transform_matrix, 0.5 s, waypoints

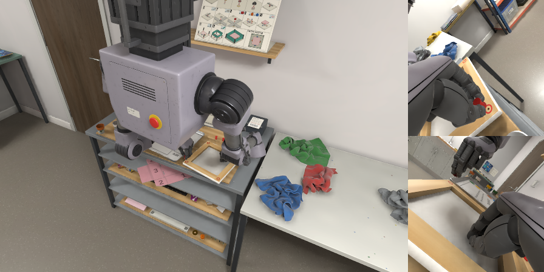R 425 -30 35, -4 41 -91, -10 91 41, 0, tips 15 48 121, 21 54 126, 5 49 124, -12 43 56, -28 41 51. L 297 137 77, 7 -10 -99, 16 98 -9, 1, tips 15 -37 124, 21 -56 125, 5 -50 124, -12 -43 56, -28 -40 51. Base. Camera -526 -490 1019, 67 42 -61, 54 -84 2
right matrix: -0.994 -0.100 -0.041 0.425 -0.108 0.908 0.405 -0.030 -0.003 0.407 -0.913 0.035; gripper: 0.000; thumb: 0.015 0.048 0.121; index: 0.021 0.054 0.126; middle: 0.005 0.049 0.124; ring: -0.012 0.043 0.056; little: -0.028 0.041 0.051
left matrix: -0.985 0.159 0.068 0.297 0.152 0.983 -0.100 0.137 -0.083 -0.088 -0.993 0.077; gripper: 0.001; thumb: 0.015 -0.037 0.124; index: 0.021 -0.056 0.125; middle: 0.005 -0.050 0.124; ring: -0.012 -0.043 0.056; little: -0.028 -0.040 0.051
base: 0.000 0.000 0.000

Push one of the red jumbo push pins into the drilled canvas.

right matrix: -0.994 -0.097 -0.041 0.422 -0.105 0.911 0.398 -0.030 -0.001 0.400 -0.917 0.029; thumb: 0.017 0.061 0.115; index: 0.020 0.040 0.121; middle: 0.005 0.041 0.120
left matrix: -0.985 0.159 0.070 0.300 0.152 0.983 -0.099 0.131 -0.084 -0.087 -0.993 0.063; gripper: 0.000; thumb: 0.017 -0.046 0.122; index: 0.020 -0.047 0.121; middle: 0.005 -0.050 0.125; little: -0.027 -0.039 0.051
